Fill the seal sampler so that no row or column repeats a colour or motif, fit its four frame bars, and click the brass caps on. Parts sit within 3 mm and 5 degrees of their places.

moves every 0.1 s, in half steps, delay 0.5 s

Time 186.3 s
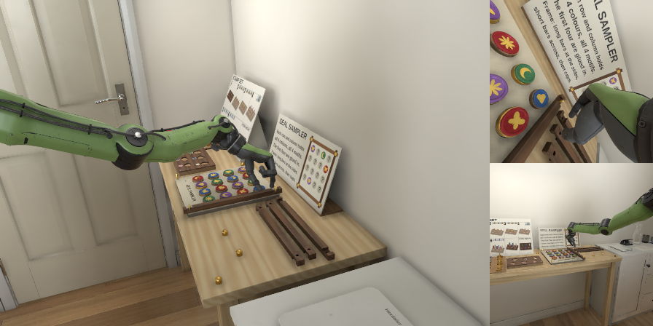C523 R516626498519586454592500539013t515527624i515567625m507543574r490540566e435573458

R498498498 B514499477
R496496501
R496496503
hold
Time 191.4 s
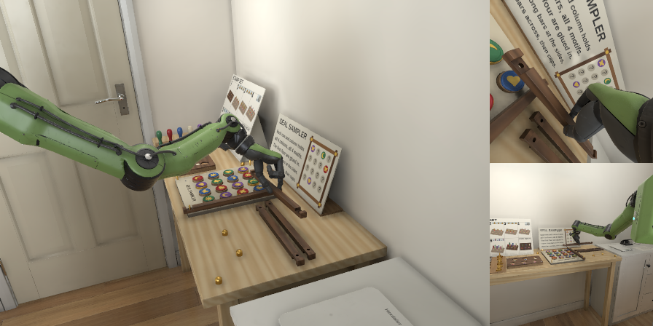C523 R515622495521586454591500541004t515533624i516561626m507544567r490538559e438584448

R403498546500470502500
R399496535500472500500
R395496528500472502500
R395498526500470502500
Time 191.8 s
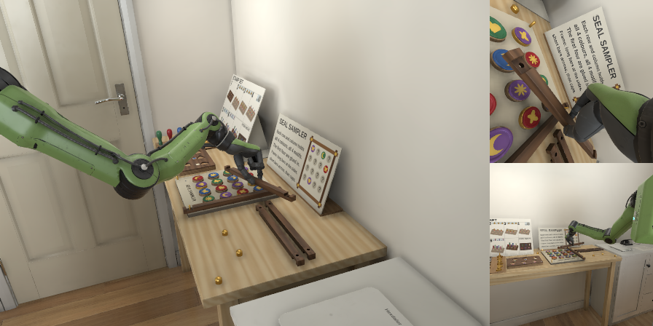C523 R501622511532586461577500564004t515533624i516561626m507544567r490538559e432590450

R395498526500468502500
R395496526500466502500
R400496522500466500500
R408498521500468500500
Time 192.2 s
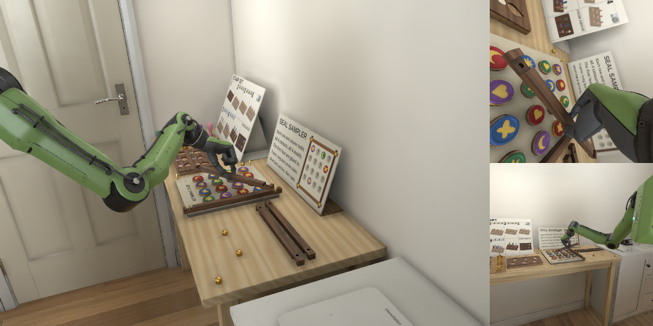C523 R479621519540586469561500579004t515533624i516561626m507544567r490538559e425598447

R426498517498474502500
R447500513498482502500
R473500508
R491500504
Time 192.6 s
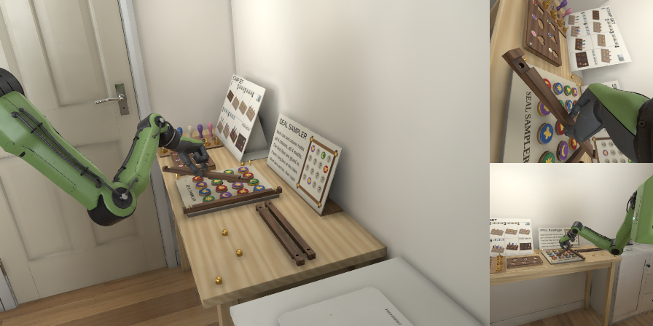C523 R457620525547586481539500592004t515533624i516561626m507544567r490538559e416605445

hold
R498502500500500500500
R500500500
hold
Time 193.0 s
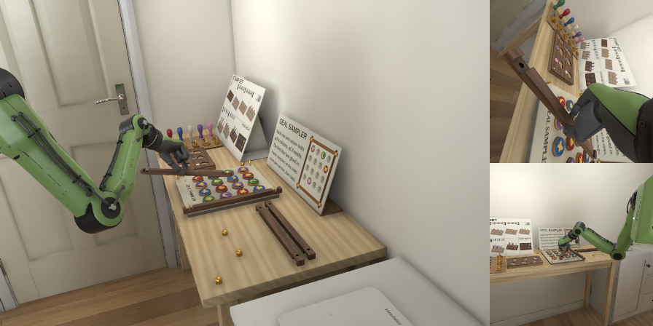C523 R446619527548587487525500597004t515533624i516561626m507544567r490538559e409609445

B500500497
B500500491
B500500483
B500500476
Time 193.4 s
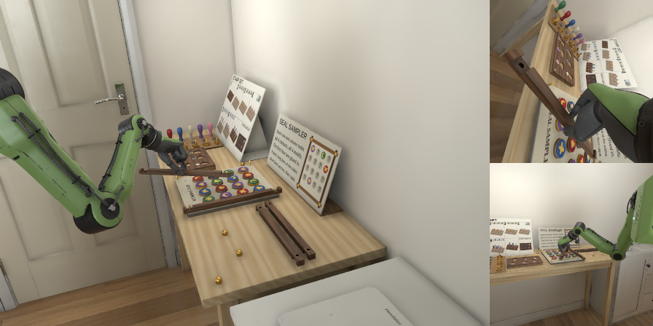C523 R445620527548587487525500597004t515533624i516561626m507544567r490538559e408609446

B500500470
B500500465
B500500459
R500500498 B500500453
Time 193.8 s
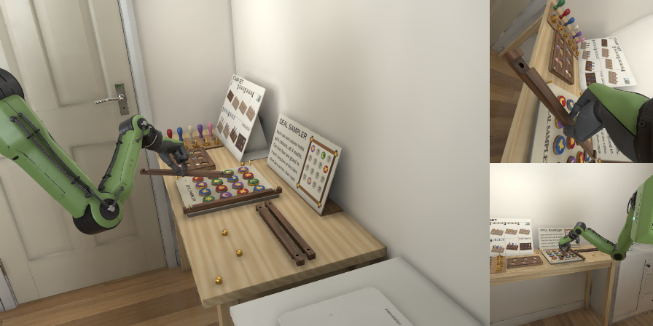C523 R448619524548587486528500596004t515533624i516561626m507544567r490538559e409609443

B500500447
B499500442
B499500438
B499500433
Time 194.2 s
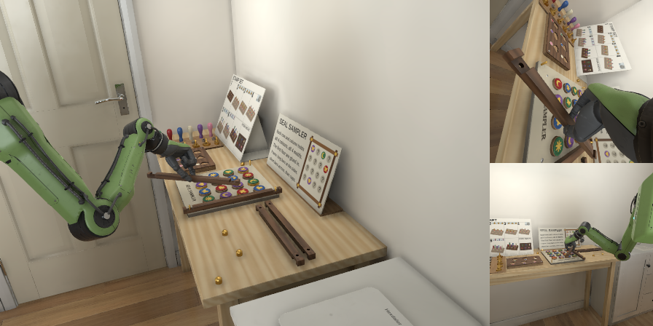C523 R456619511546587481538500593004t515533624i516561626m507544567r490538559e409609435

B499500429
B499500426
B500500422
R500498498 B499500421
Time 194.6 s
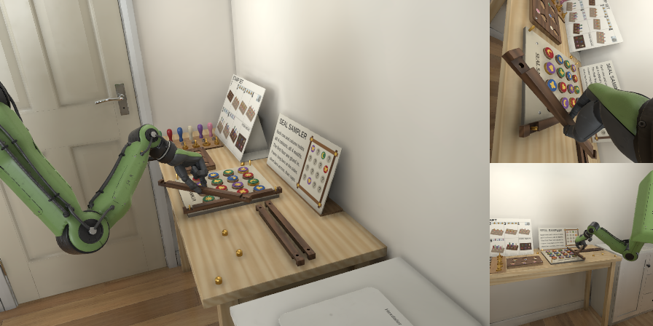C523 R467620487542587473553500585004t515533624i516561626m507544567r490538559e407609420

B499500419
B499500417
B499500416
R500500500 B499500416
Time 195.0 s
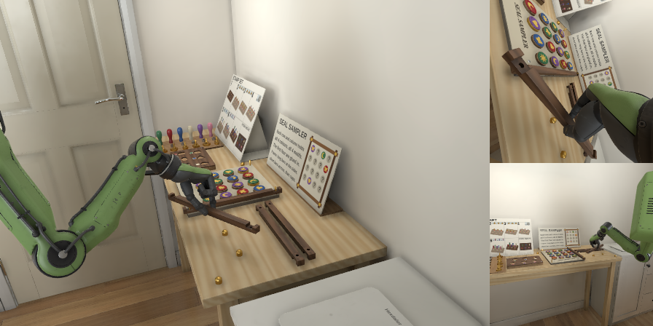C523 R474620453535587464571500570004t515533624i516561626m507544567r490538559e401609402

B499499416
B499499417
B499499418
B499499420
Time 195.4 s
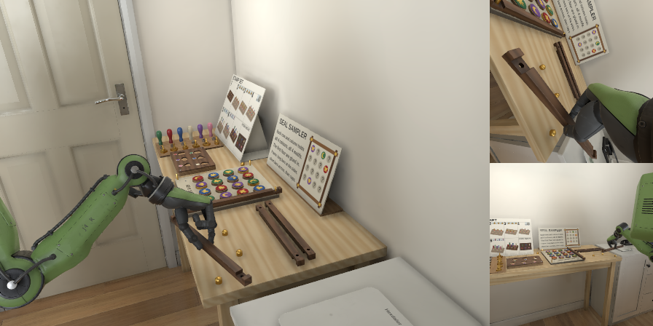C523 R474620415525587457586500550004t515533624i516561626m507544567r490538559e390609383

B499499421
B499499424
B499499428
B499499432
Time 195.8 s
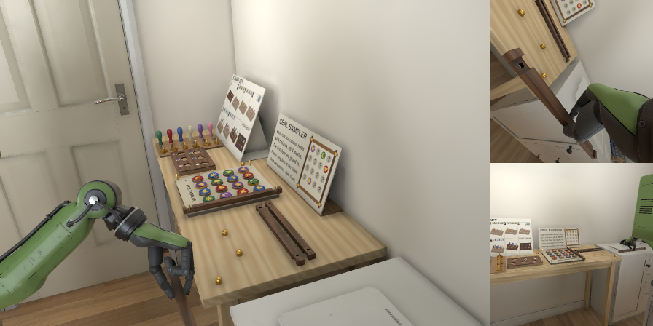C523 R463620378513587452596500527004t515533624i516561626m507544567r490538559e374609369

B499499437
B499499441
B499499446
B499499452
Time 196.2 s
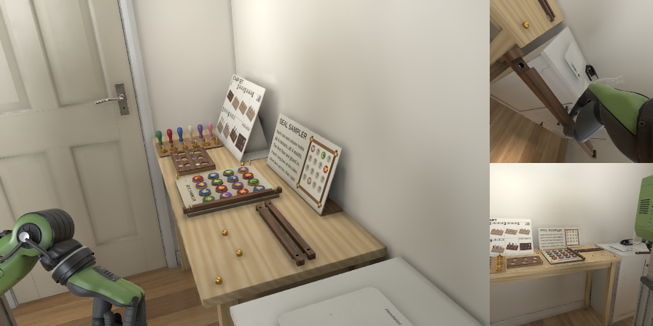C523 R446620348502587450600500504004t515533624i516561626m507544567r490538559e356609359

B499499458
R502498502 B499499463
B499499468
B499499475
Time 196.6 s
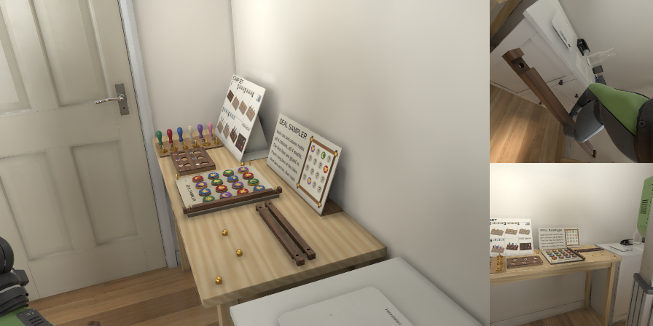C523 R427620327493587451599500486004t515533624i516561626m507544567r490538559e342609354

R500500500 B499499482
R502500502 B500499489
hold
B506499500
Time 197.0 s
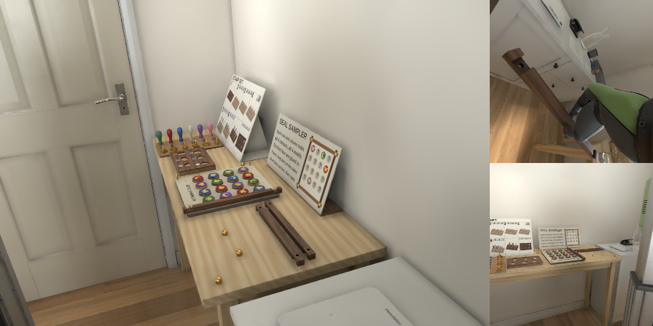C523 R414619316487587452597500474004t515533624i516561626m507544567r490538559e332609353

B519499501
B535499506
B547500514
B555501515
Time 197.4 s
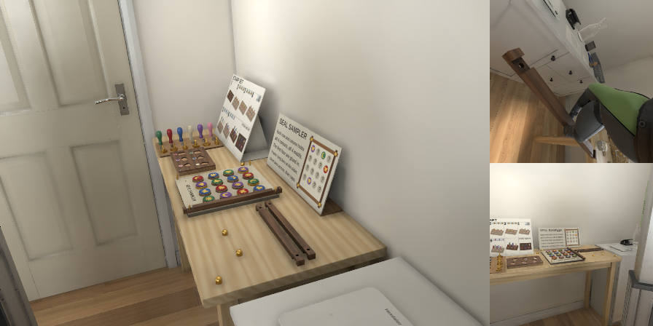C523 R409620313485587453596500471004t515533624i516561626m507544567r490538559e329609353

B558501514
R498498500 B557502511
B551502510
B543502508
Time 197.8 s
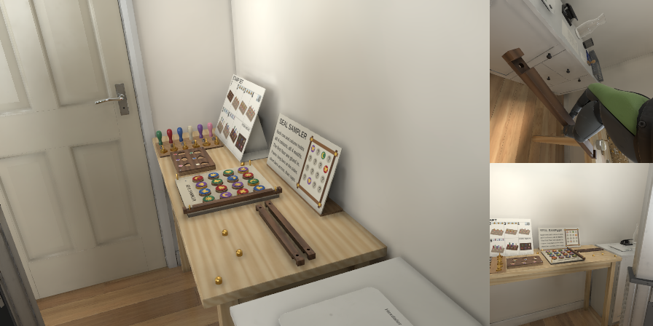C523 R418619306484587453595500469004t515533624i516561626m507544567r490538559e339609348

B530502506
B515502505
B503502504
B499502506
